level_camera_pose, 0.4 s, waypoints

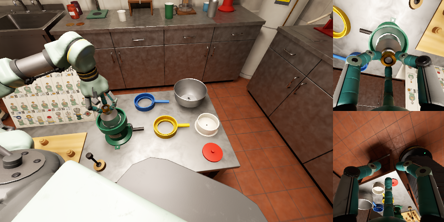R 558 343 198, 0 100 0, -77 0 -64, 37, tips 0 -27 147, 23 13 146, -23 13 146. L -254 431 382, 0 100 0, -61 0 -79, 34, tips 0 24 147, 22 -13 146, -22 -13 147. Base. Head 24 50. Camera 1413, 0 77 64, 100 0 0
R640586299500600500423500436037t500500500i500500500m500500500 L437608346500600500439500421034t500500500i500500500m500500500 B500500500 E500500

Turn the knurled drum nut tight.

R640586299500600500423500436038t500499500m501500499 L436608346500600500404500470015t500484493i482511492m520511490 E498500
